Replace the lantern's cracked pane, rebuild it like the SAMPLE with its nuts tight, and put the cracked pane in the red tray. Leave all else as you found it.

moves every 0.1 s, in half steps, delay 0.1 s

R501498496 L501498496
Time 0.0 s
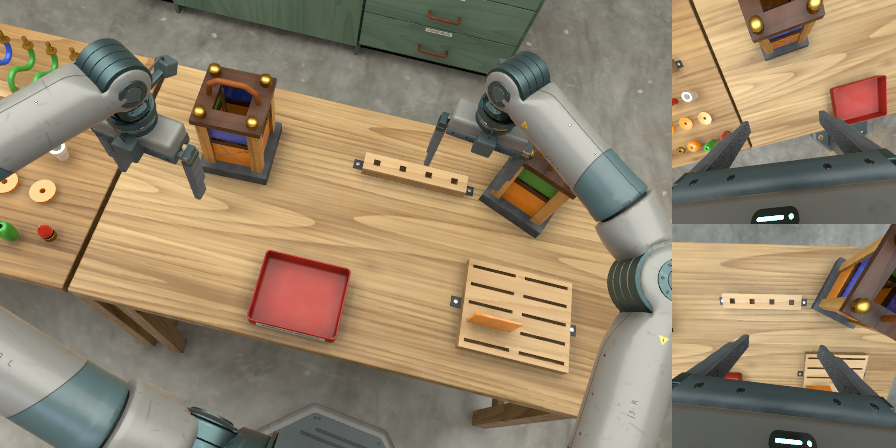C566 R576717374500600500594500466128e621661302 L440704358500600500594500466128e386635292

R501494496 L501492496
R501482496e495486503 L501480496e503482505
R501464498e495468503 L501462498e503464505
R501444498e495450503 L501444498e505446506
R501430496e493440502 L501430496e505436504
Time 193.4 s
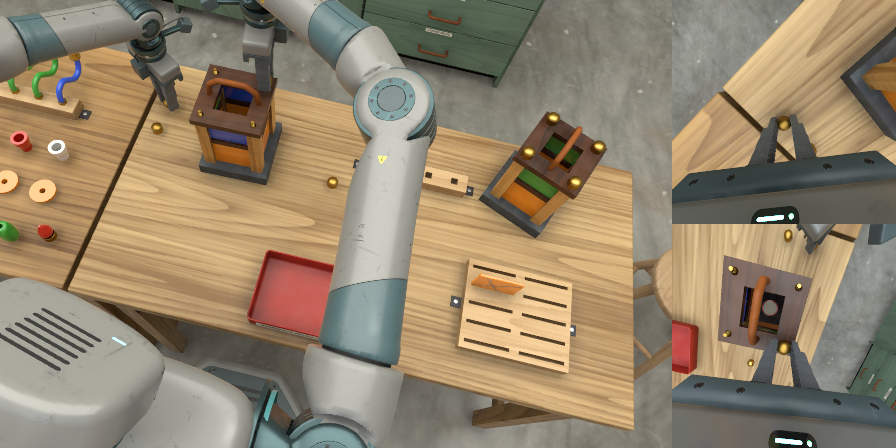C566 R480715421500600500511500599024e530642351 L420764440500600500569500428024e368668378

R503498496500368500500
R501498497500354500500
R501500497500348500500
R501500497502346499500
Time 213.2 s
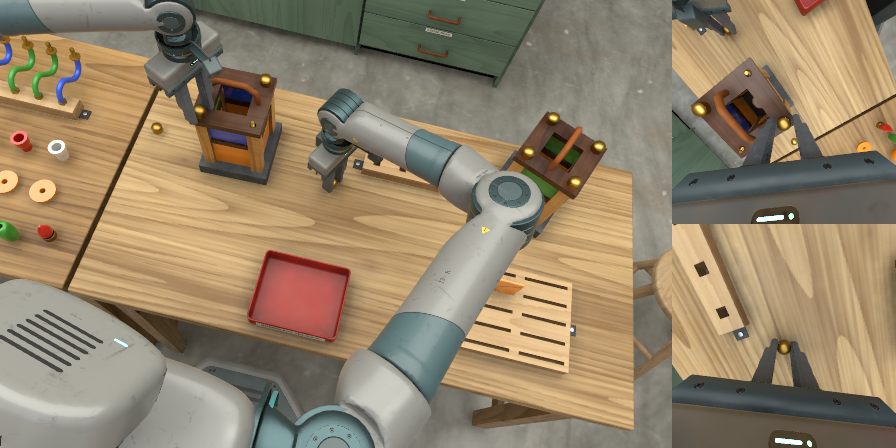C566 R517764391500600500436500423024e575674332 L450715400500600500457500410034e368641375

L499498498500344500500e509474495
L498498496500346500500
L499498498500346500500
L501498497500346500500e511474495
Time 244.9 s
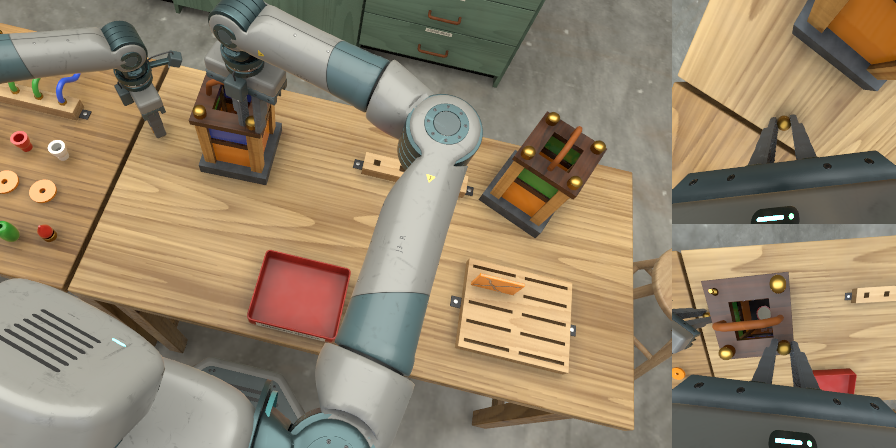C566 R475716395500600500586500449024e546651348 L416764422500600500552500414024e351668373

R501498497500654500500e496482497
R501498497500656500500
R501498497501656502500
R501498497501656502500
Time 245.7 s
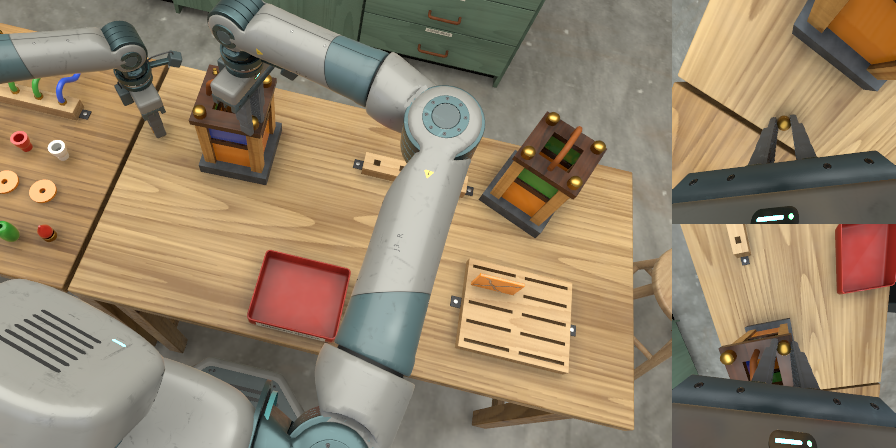C566 R475716395500600500433500426024e545645347 L416764422500600500552500414024e351668373

R502498499501656502500
R502498499501656502500
R502498499501654502500
R501498497501654502500e492476497
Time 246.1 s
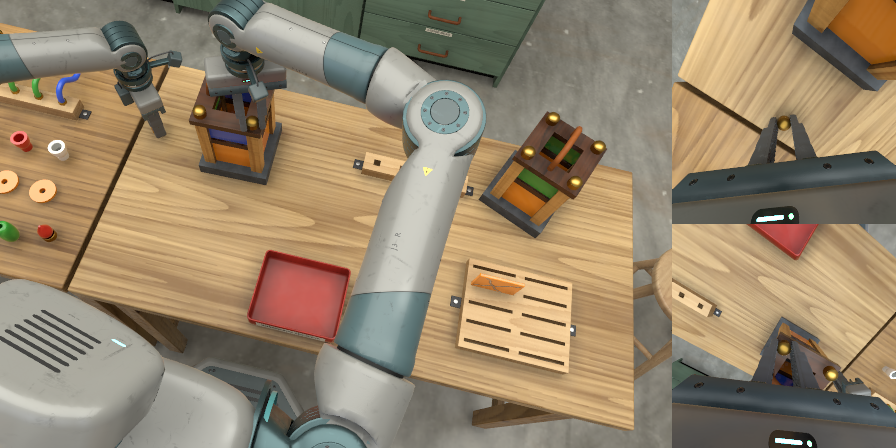C566 R475716395500600500400500490024e545642346 L416764422500600500552500414024e351668373

R501498497501654502500
R501498497500656500500
R502498499500656500500
R502498499500656500500
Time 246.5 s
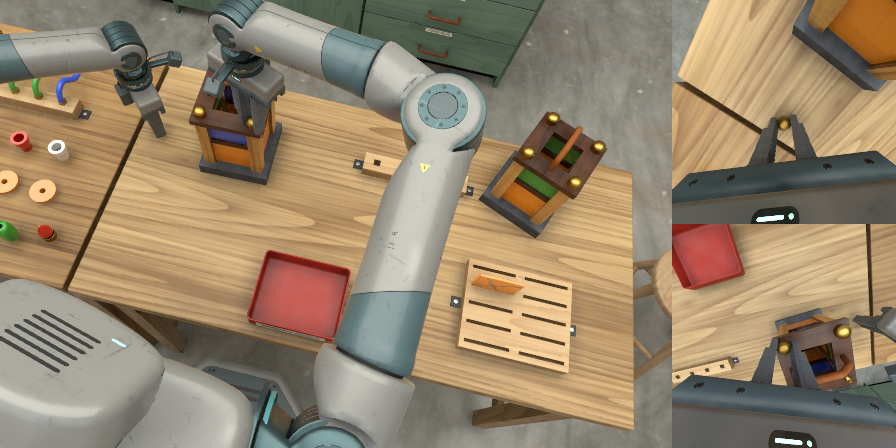C566 R475716395500600500426500567024e544638346 L416764422500600500552500414024e351668373

R502498499500656500500
R501498497500650500500
R501498497500610500500
R501498497500566500500
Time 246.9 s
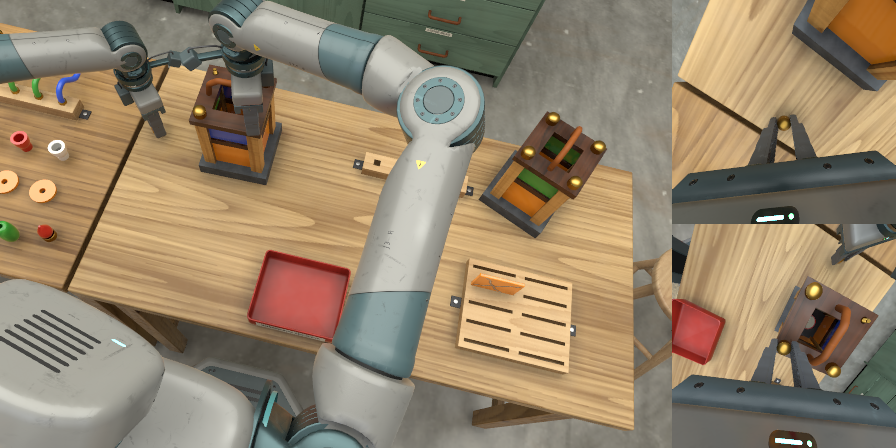C566 R475716395500600500504500600024e542632345 L416764422500600500552500414024e351668373

hold
hold
hold
hold
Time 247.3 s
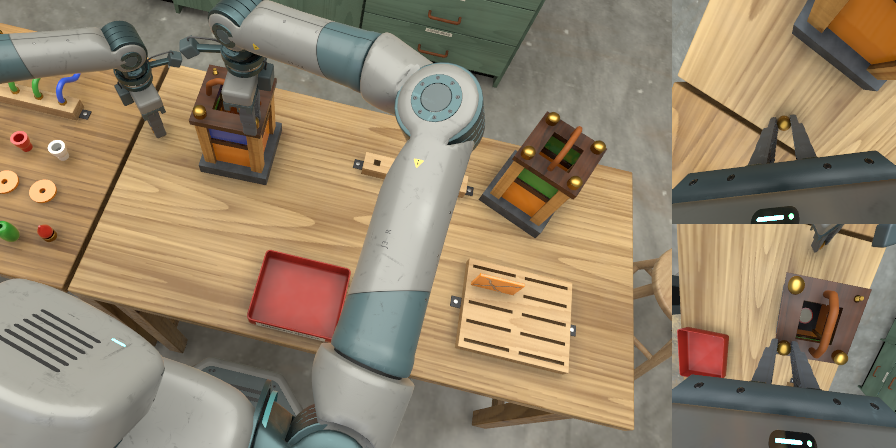C566 R475716395500600500516500599024e542632344 L416764422500600500552500414024e351668373

R502498499500502500516
hold
hold
hold
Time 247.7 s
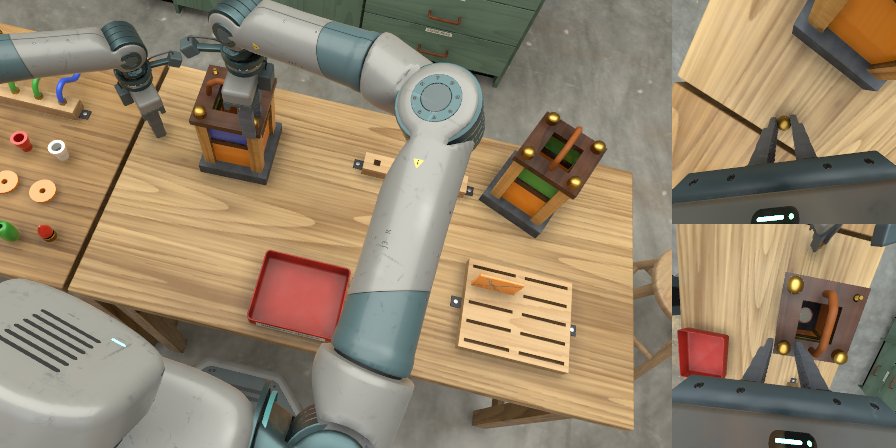C566 R475716396500600500517500599040e542632344 L416764422500600500552500414024e351668373

R503494496 L501494497501498502500
R510462493 L505464497500490500500
R521432485 L511428499500476500500
R561438465 L527390500500440500500
R601470442501502502497e595474450 L542370499500406500500e527436509
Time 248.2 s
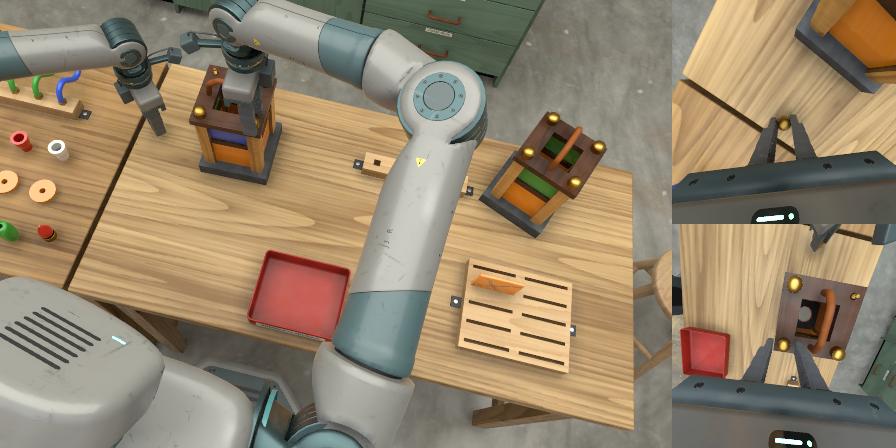C566 R477710395500600500517500599040e545628342 L417758422500600500558500419024e351664373

R635504425 L555364502498378501500e542428512
R652524419500504500500 L563360504498362501500e551424512
R654532415 L563360504498354501500e555424511
R652534414497502499497 L563360504500352500500e557420507
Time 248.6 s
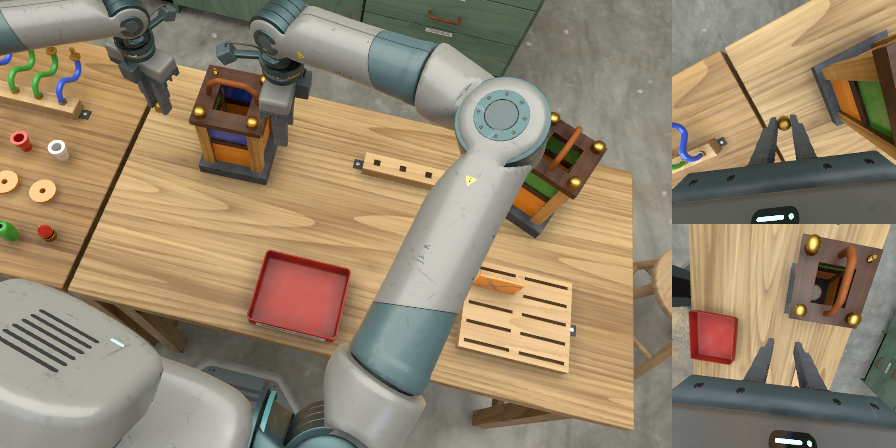C566 R494710386500600501518499598037e560626334 L423740422500600500592500460024e355655374

R652532414 L560360503500352500500
R653534412498502501500 L560360503500352500500
R655534413 L562360502500352500500
R655534413500502500497 L564364503500350500500e577420497
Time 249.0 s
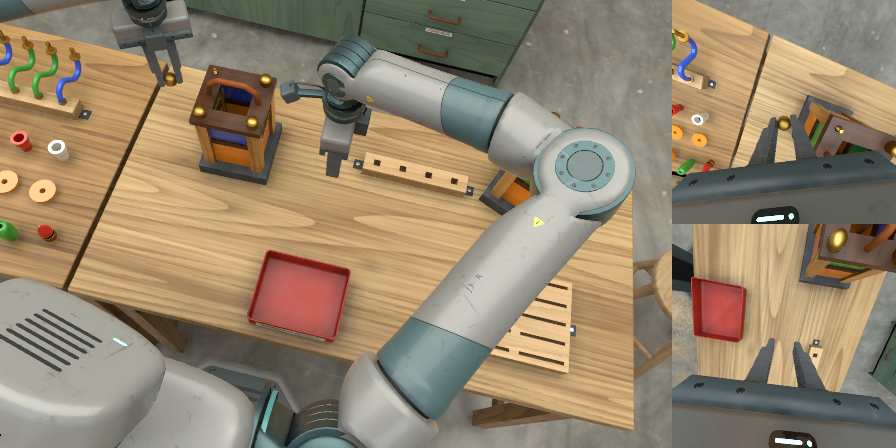C566 R521716371499600500519500598034e587631314 L434716424500600500588500547024e366640374

R654534414499502498500 L577384506500352500500e593426498
R652534414499502498500 L587412508500356500500e605440499
R652534414499502498500 L587458508500378500500
R653534416499502498496e576554363 L575496507501404502500
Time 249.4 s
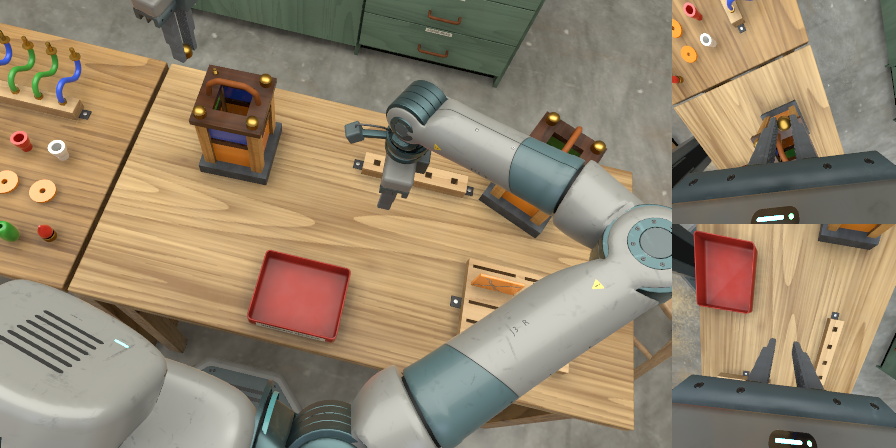C566 R542721360499600501520500598031e600636298 L445700425500600499537500593024e376631374

R652534414499502498500e565554362 L551514503503440501500
R650532415e556554358 L525512501502468499500
R651532413499502498500e544558361
R650532415499502498500
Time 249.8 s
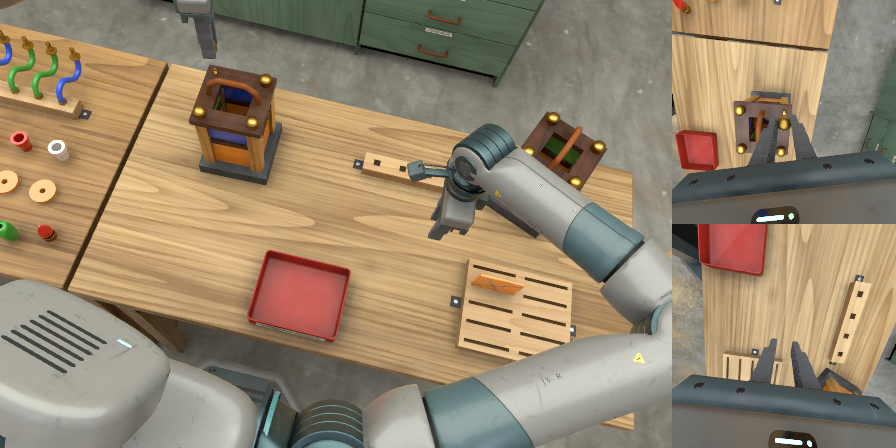C566 R570727345499600500521500598027e613647269 L455700426499600500495500600024e386629374

R645532418
R638534423499502498497
R610540438499502498500
R579544453
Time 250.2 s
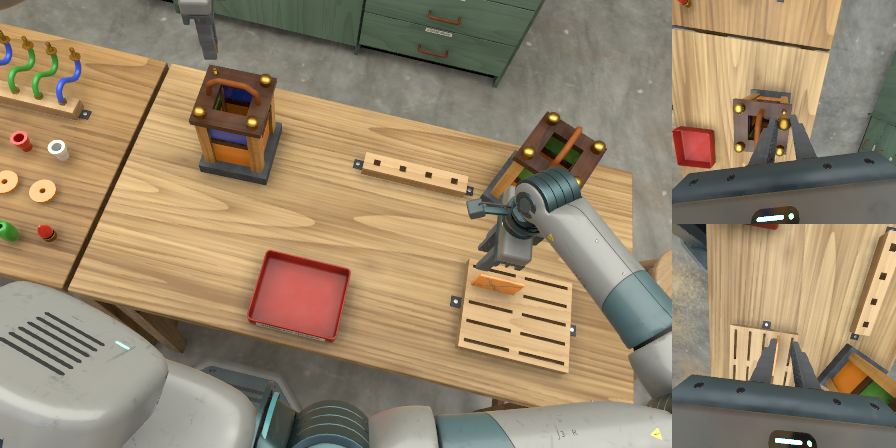C566 R590732334499600500522500598024e616655253 L455700426500600500494500600024e386629374

R544534471
R521518485
hold
hold
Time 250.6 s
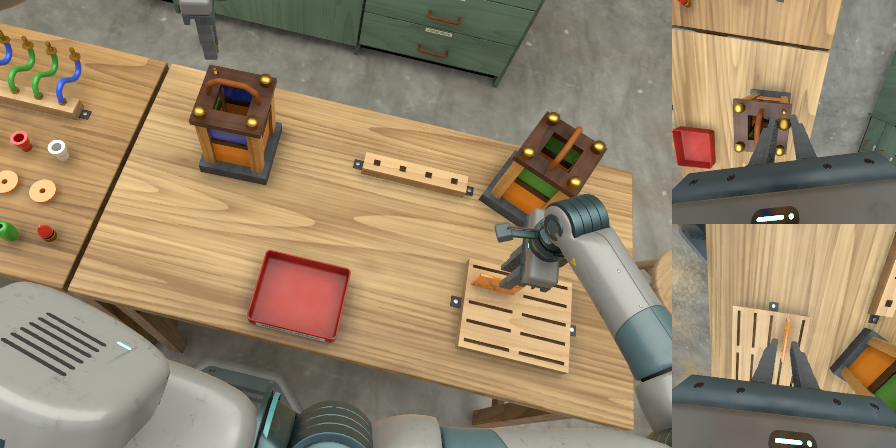C566 R600738329500600500522500597024e617660245 L455700426500600500494500600024e386629374

R499498498
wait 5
R496496500 L496498497
hold
hold
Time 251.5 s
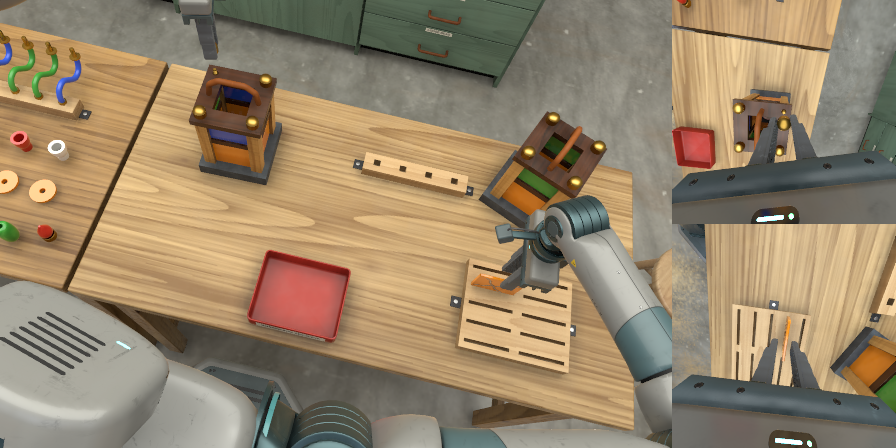C566 R601738328500600500523500597024e617660245 L455700426500600500494500600024e386629374

hold
hold
R501520502 L496524497
R504544507 L495550498
R504562507 L495564498
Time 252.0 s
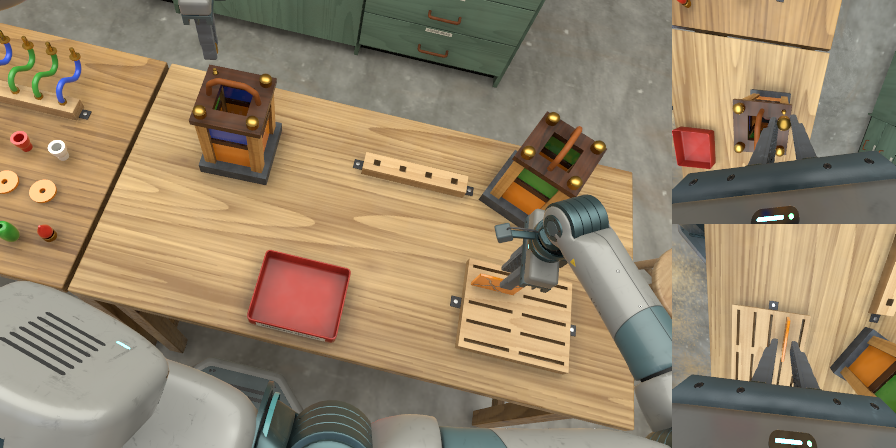C566 R600738329500600500522500597024e617660246 L455700426500600500494500600024e386630374

R502562504 L497562499
R498544501 L497552499
R498524496502500499476 L498544496500508500500
L498528496500546500500e503522505
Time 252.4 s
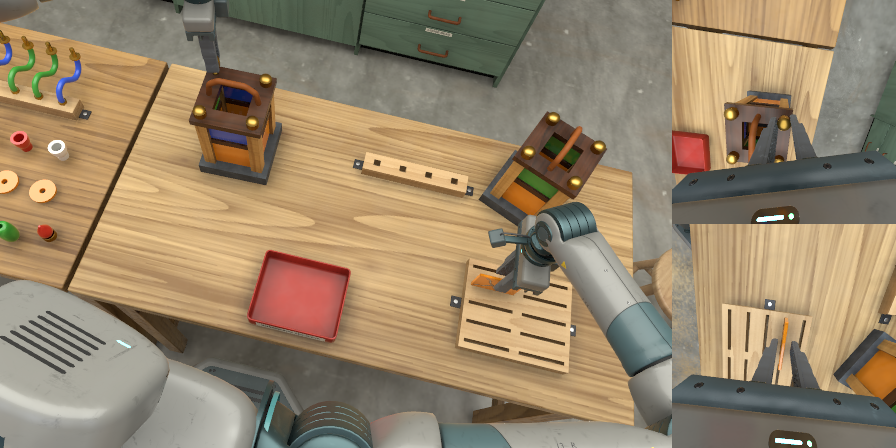C566 R601748330500600500523500597024e617661248 L454711426500600500494500600024e385636376

L496516497500592500500e504522507
L497506499500626500500e501524506
L497502499500644500500
L497500499500650500500e501524506
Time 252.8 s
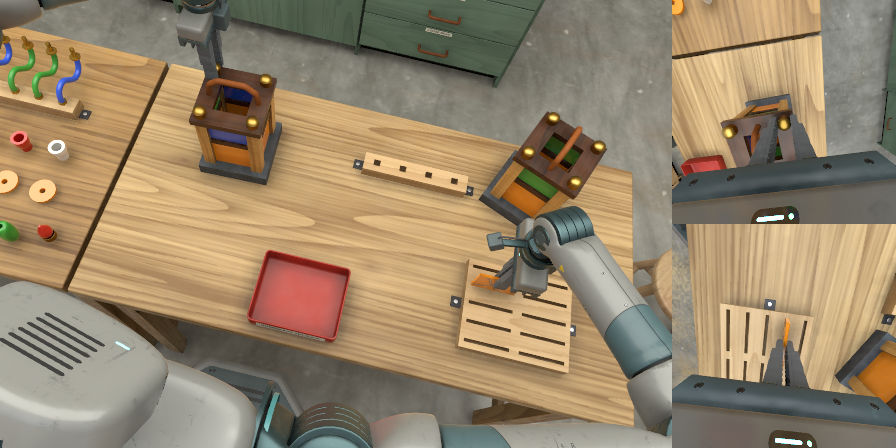C566 R601749330500600500523500597005e617661248 L454714426500600500531500595024e384638377

L497500499500654500500
L496500497500654500500
L496500497500654500500e503520505
L496500497500654500500
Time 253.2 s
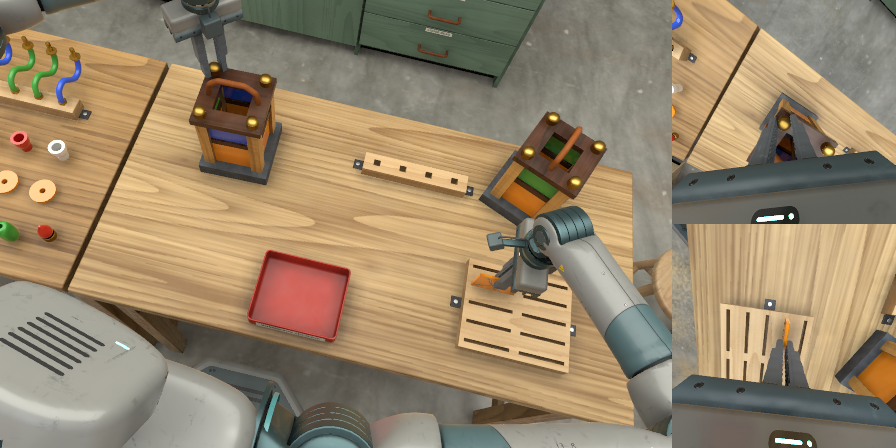C566 R601749330500600500522500597005e617661248 L455714426500600500594500533024e383642378

R497498499500502500500 L496500497500654500500
L496500497500656500500e505520506
L496500497500656500500
L496500497500656500500
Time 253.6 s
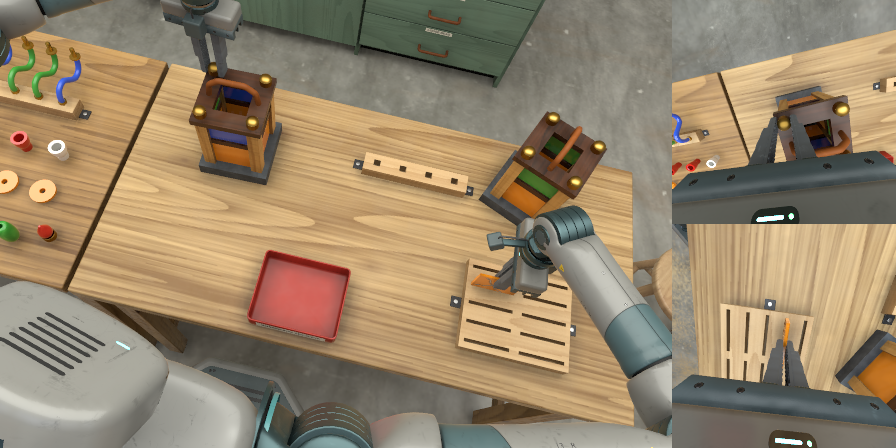C566 R601749330500600500523500597005e617661248 L455714426500600500592500461024e383644378

L496500497500654500500e509514504
L496500497501654502500
L497500499501654502500
L497500499501656502500e509518504
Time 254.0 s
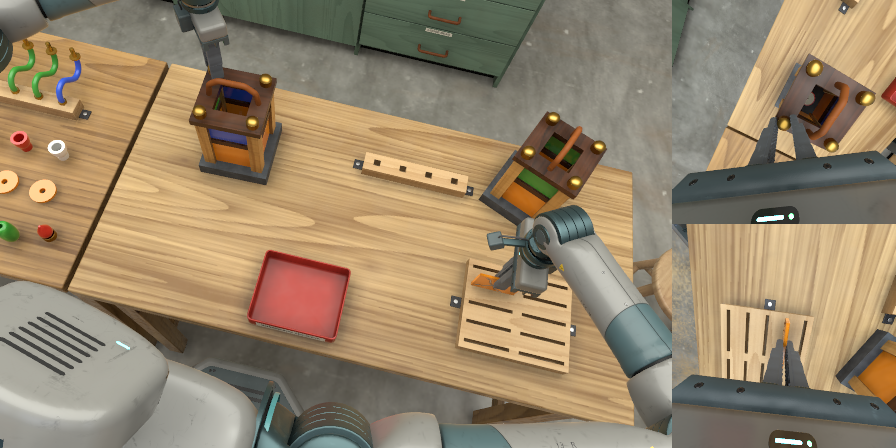C566 R601749330500600500523500597005e617661248 L455714426500600500533500406024e382646379

L497500499500656500500
L497500499500656500500e508510503
L497500499500654500500
L497500499500654500500
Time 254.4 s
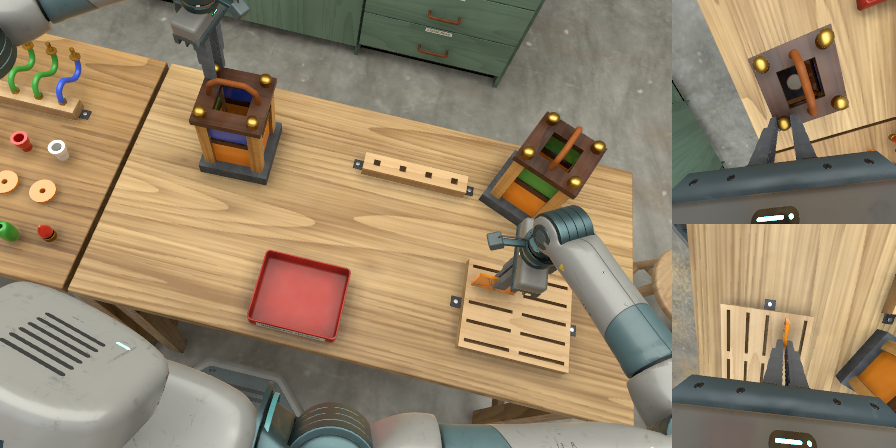C566 R601749330500600500523500597005e617661248 L455714426500600500443500418024e383649379

L496500497500654500500e505510502
L496500497500656500500
L496500497500648500500
L497500499500608500500
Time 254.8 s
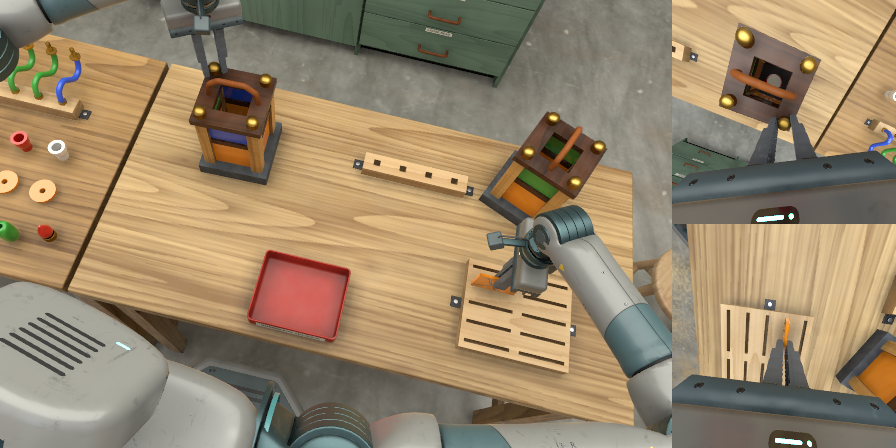C566 R601749330500600500523500597005e617661248 L455714426500600500403500477024e382650379

L497500499500564500500
hold
hold
hold
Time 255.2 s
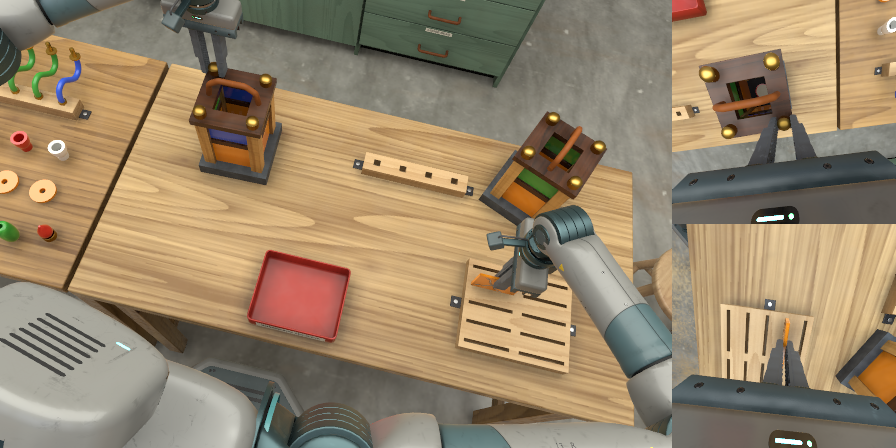C566 R601749330500600500523500597005e617661248 L455715426500600500403500523024e382652380

hold
R498464501 L497500499500454500510e507496501
R491430500500494500500 L497500499500406500500
R460416496496466502500 L496498497500368500500
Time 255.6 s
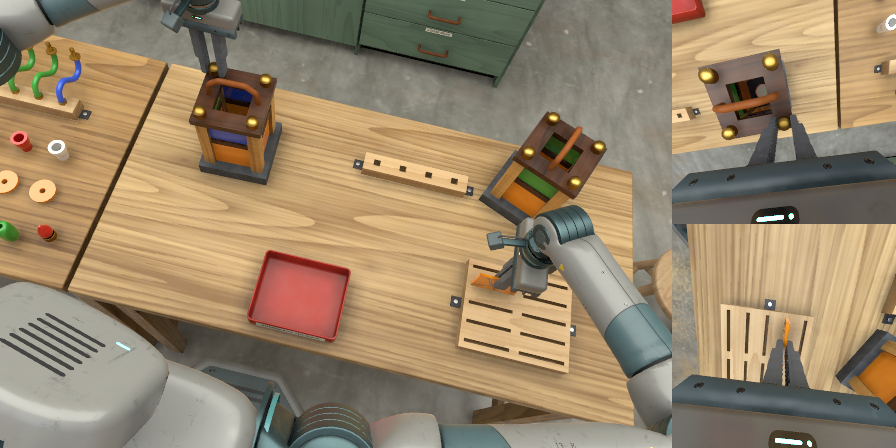C566 R601748330500600500523500597005e617661248 L454715426500600500402500521034e383652380

R420426489491434505500 L496496497500354500500e506490499
R383450481487400509500 L496496497500348500500
R359470479481378512500 L497498499500346500500
R344484476481366516500 L499500498500346500500e508486498
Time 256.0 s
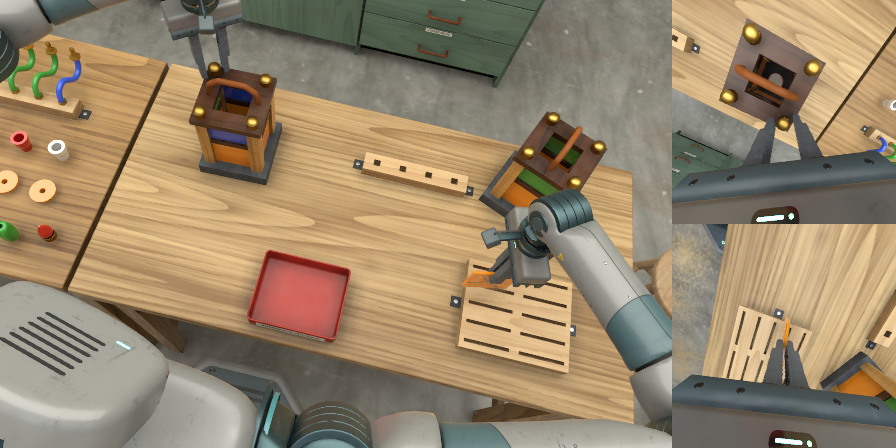C566 R589736328499600495487505599005e617657253 L454714426500600500419500441034e382650379

R337490475482362522500 L499500498500346500500
R336492473482360527500e478466616 L496498497500346500500
R336492473483360533500e468466628 L496496497500346500500
R334492474483360538500 L496498497500344500500
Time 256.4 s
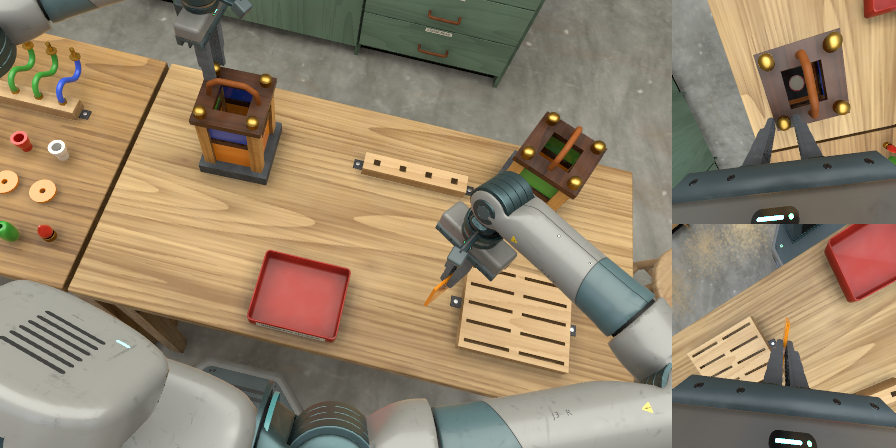C566 R568735325497599484429509570005e615654265 L455715426500600500479500402034e383648379

R334492474485360541500 L496500497500344500500
R333492475485362546500 L499498498500344500500e511488499
R333492475487364549500 L499498498500346500500
R333490475488366556500e428510646 L499496498500346500500e509482495
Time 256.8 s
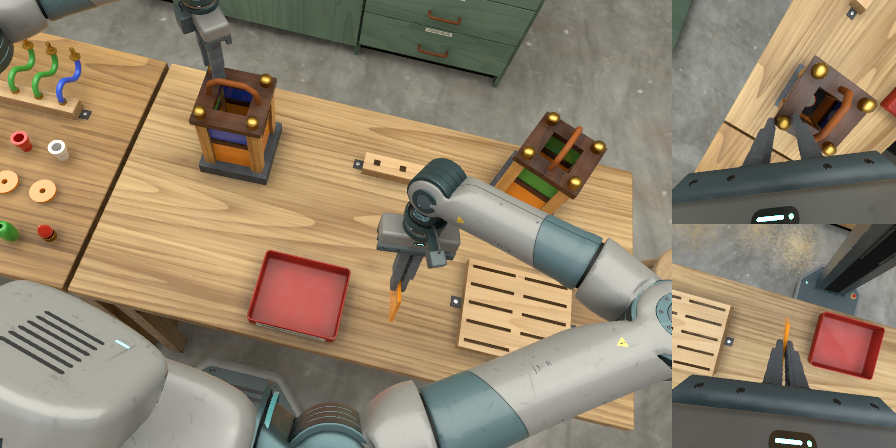C566 R543734322494596472400494501005e609650286 L454715426500600500559500419034e383646379

R333490475490368559500e418524644 L496498497500346500500
R334490474490370564500e413536638 L496498497500346500500
R342494477491378563500e410544628 L496498497500346500500
R368508479492400555500e421554605 L499498498500344500500
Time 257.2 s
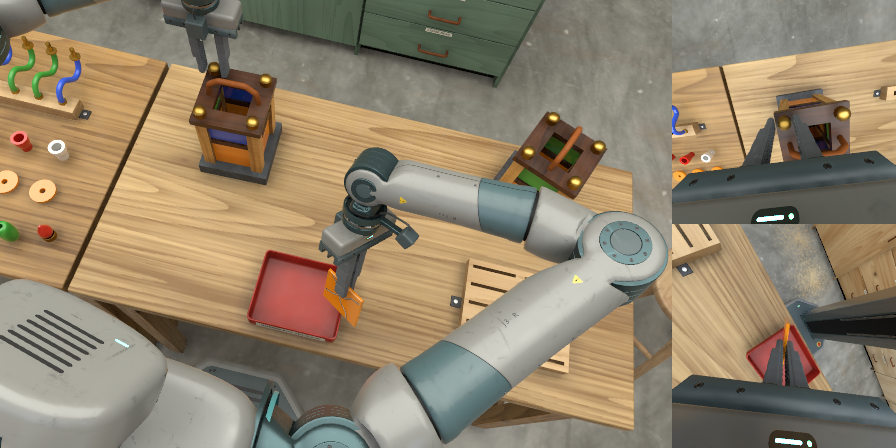C566 R517733318492591460430466437005e597652309 L454715426500600500599500489034e383643378

R400520483495426543500e436554577 L499498498500344500500
R438520489497456529500e461544547 L499498498500344500500e510486497
R468514494e482526522 L500498496502346499500
R486504498499492507500 L499494498502346499500
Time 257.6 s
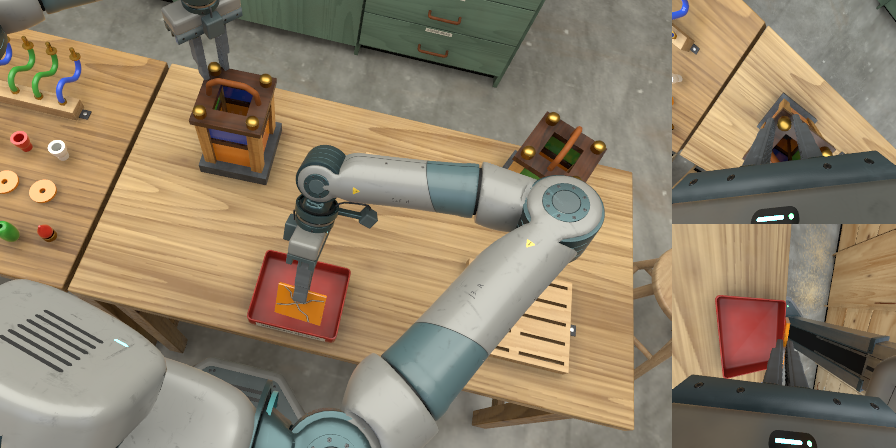C566 R500735316490587452476451416005e586659323 L454715426500600500574501567034e384641378

R495502498 L500498496500354500500
L498500496500392500500
L497500499500444500466
L497498499500518500500
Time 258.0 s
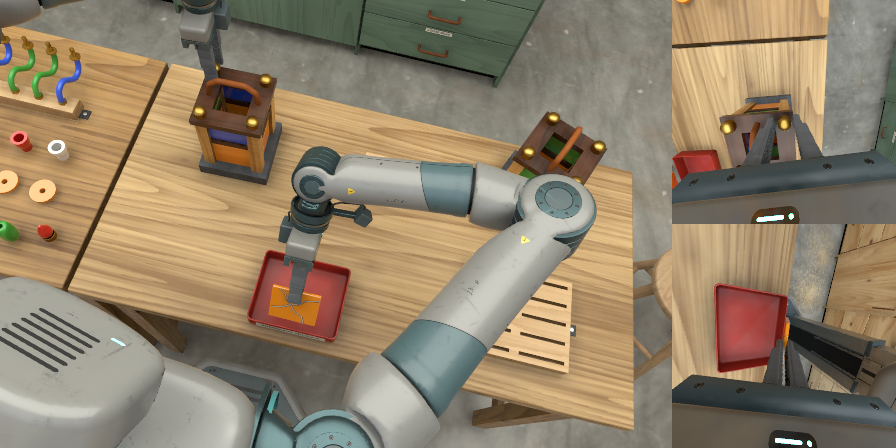C566 R498736316489587451480450416005e585660324 L454715426500600500506500600034e385637377

L499498498500582500500e502518499
L498498496500624500500
L498498496500644500500
L498498496499650498500e500524504
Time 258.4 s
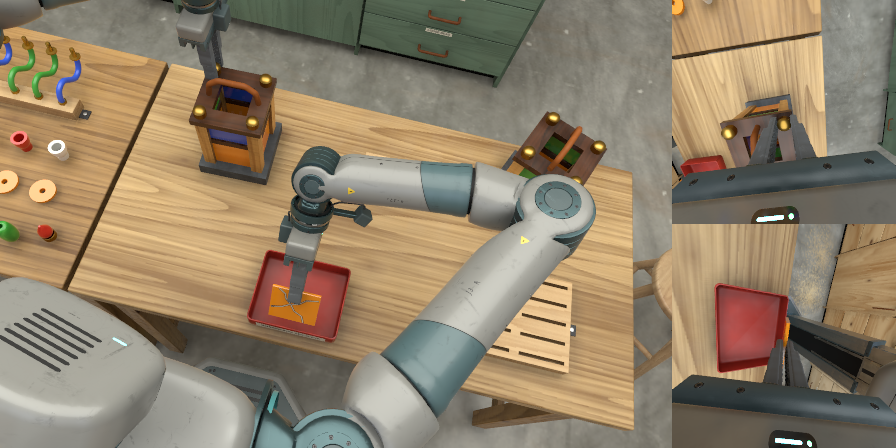C566 R498736316489587451481450416005e585661324 L454715426500600500540500592024e384639377

L498498496500654500500
L498498496500654500500
L498498496500654500500e503522505
L498498496500654500500
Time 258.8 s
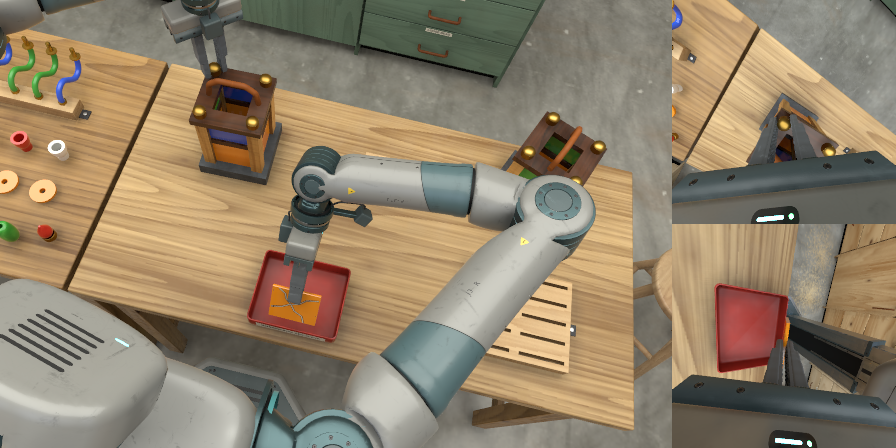C566 R498736316489587451480450416005e585661324 L454715426500600500591500542024e383642378

L498498496498656501500
L498498496498656501500e506518504
L498498496498656501500
L496498497500654500500
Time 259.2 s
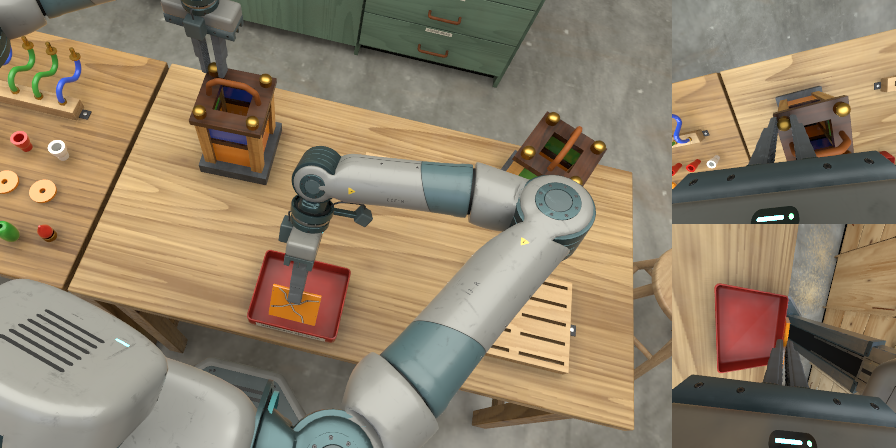C566 R498736316489587451480450416005e585661324 L455715426500600500592500461024e383645378

L496498497500654500500e507518505
L496498497500654500500
L496498497500654500500
L496498497500656500500e506516504
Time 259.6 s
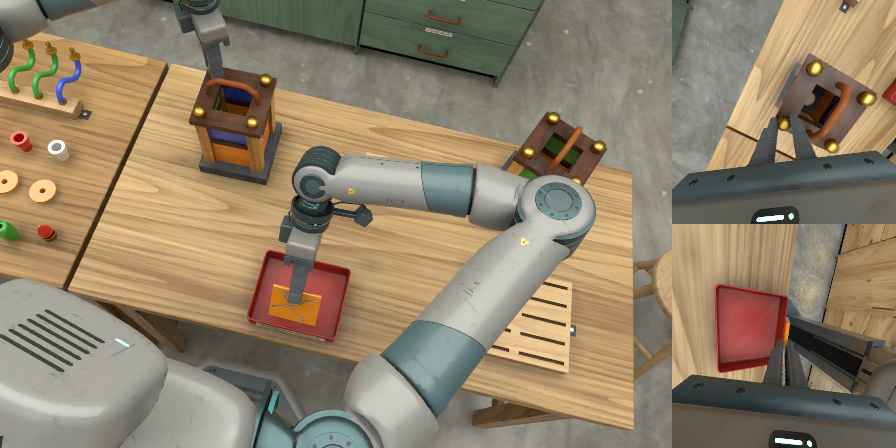C566 R498736316489587451480450416005e585661324 L455715426500600500523500403024e382647379

L497498499500656500500
L497498499500656500500
L497498499500654500500e508510503
L497498499500654500500
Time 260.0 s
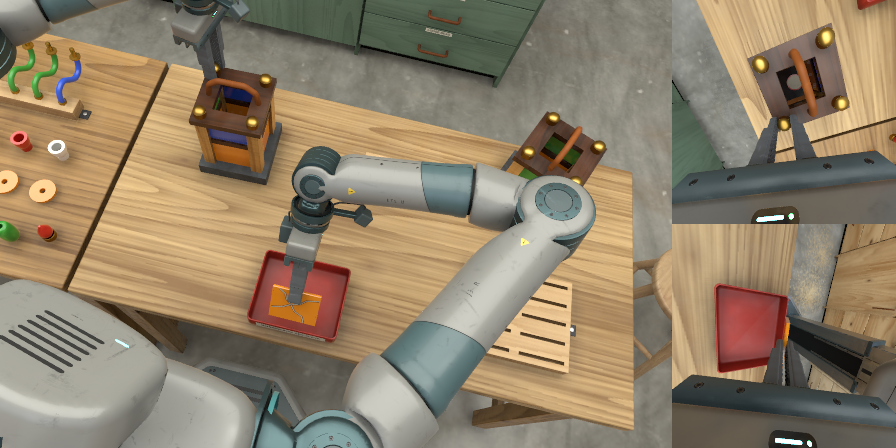C566 R498736316489587451480450416005e585661324 L455715426500600500443500418024e382650379

L497498499500654500500
L497498499500654500500
L497498499500648500500e508510503
L497498499500608500500
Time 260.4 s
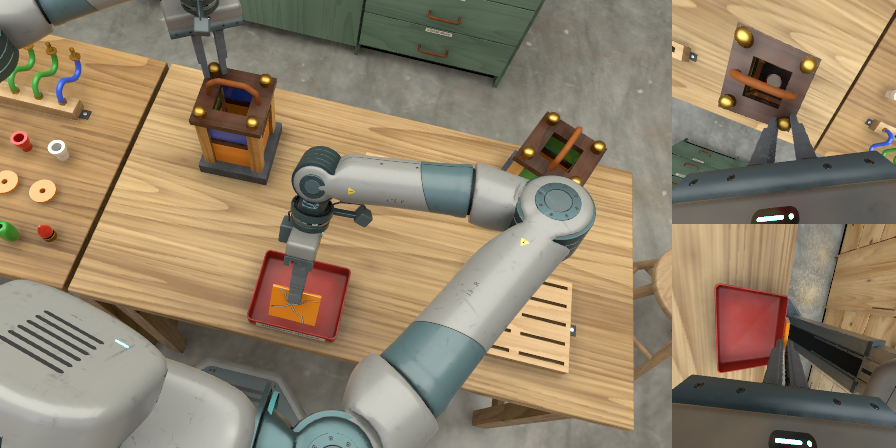C566 R498736316489587451480450416005e585661324 L454715426500600500403500477024e382651379

L497498499500564500500
hold
hold
hold
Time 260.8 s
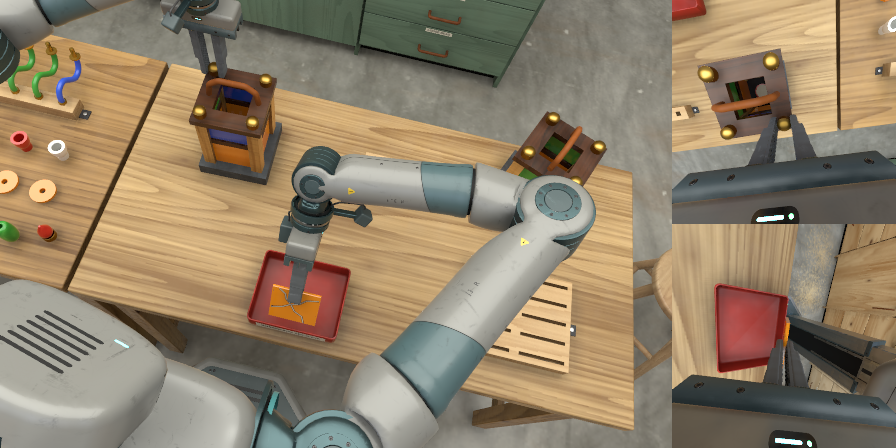C566 R498736316489587451480450416005e585661324 L454715426500600500403500523024e382651380

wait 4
R499500498
hold
hold
R499498498 L499498498501452502510
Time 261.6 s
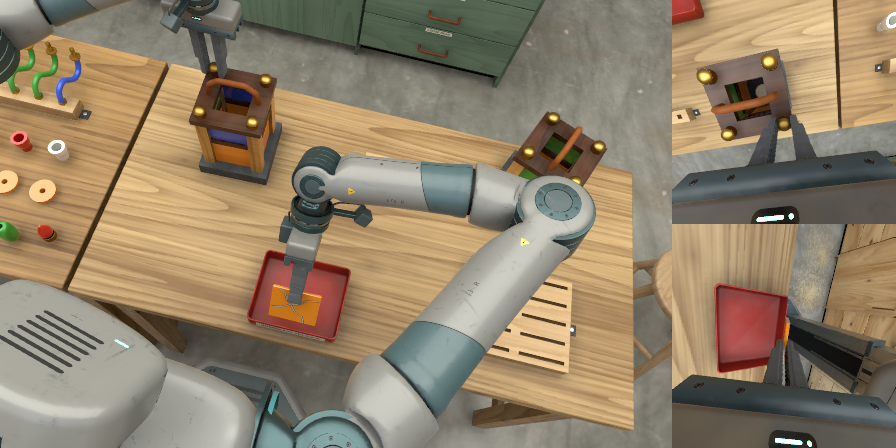C566 R498736316489587451480450416005e585661324 L454715426500600500403500525024e382651380

L499498498501406502500
L499498498500368500500e506492499
L498498496500354500500
L498496496500348500500
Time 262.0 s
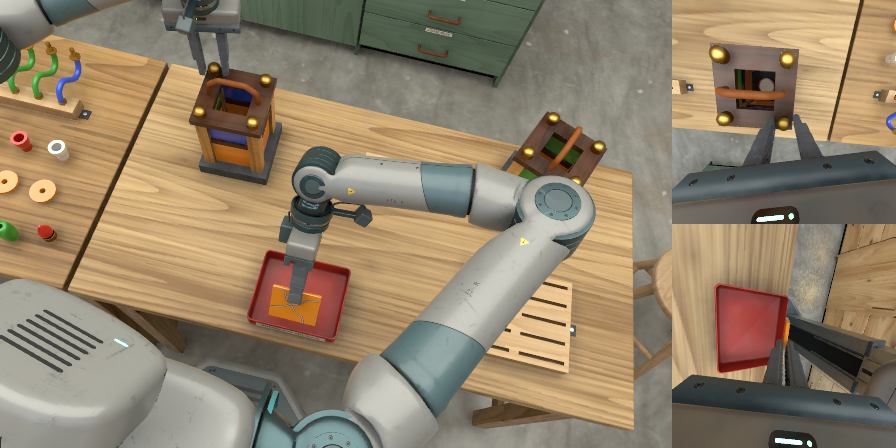C566 R498736316489587451480450416005e585661324 L454715426500600500402500478034e382650379

L498498496500346500500e506492499
L499498498500346500500
L499498498500346500500
L499498498500346500500e509492500
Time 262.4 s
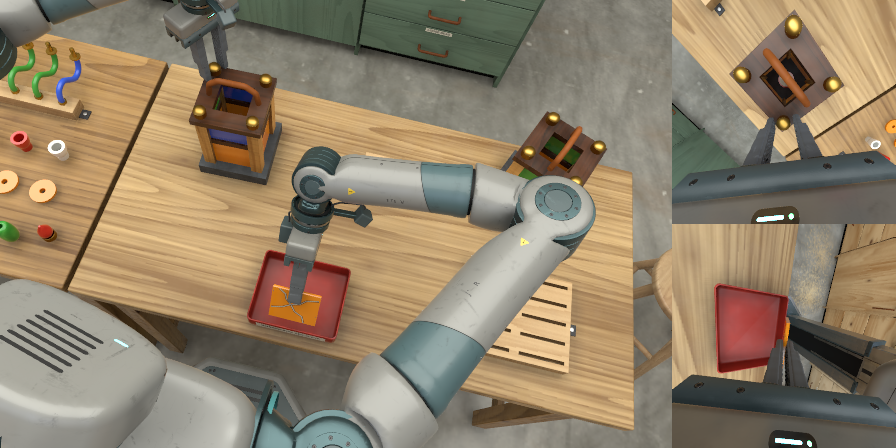C566 R498736316489587451480450416005e585661324 L454715426500600500441500419034e382649379

L499496498500344500500
L499496498500344500500e508486498
L498498496500344500500
L498498496500346500500
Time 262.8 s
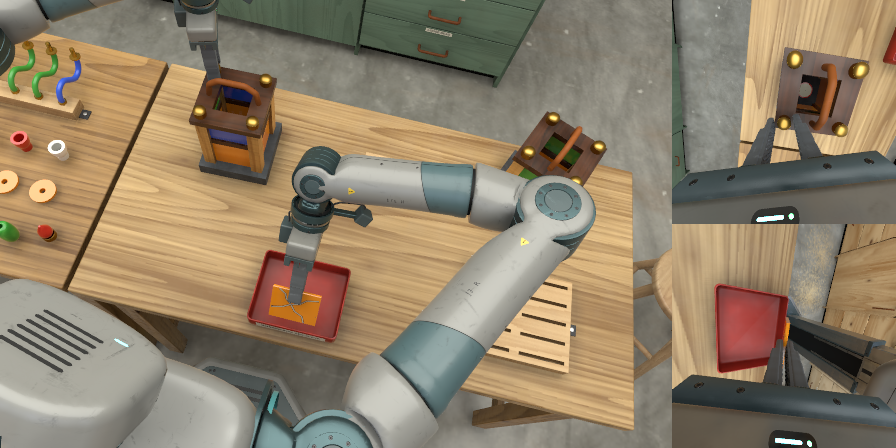C566 R498736316489587451480450416005e585661324 L454715426500600500531500405034e383647379

L500498496500346500500e511488499
L499498498500346500500
L499498498500346500500
L498498496500344500500e511488499
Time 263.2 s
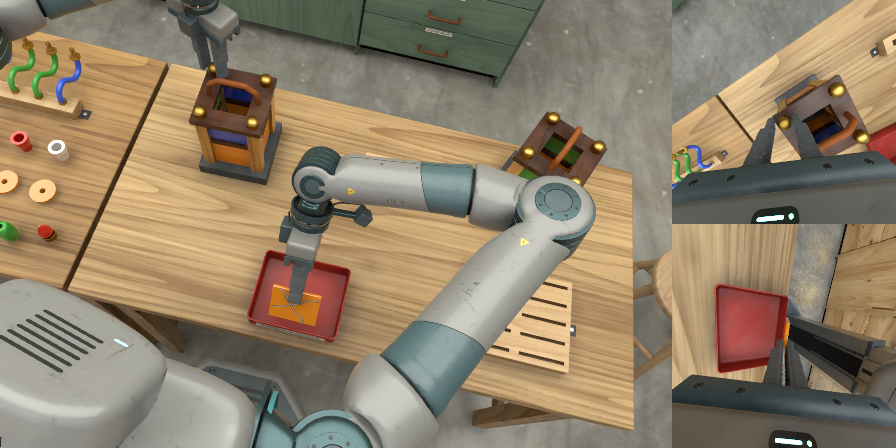C566 R498736316489587451480450416005e585661324 L454715426500600500587500450034e383645379

L498498496500344500500
L499498498500346500500e509482495
L499498498500346500500
L499498498500346500500
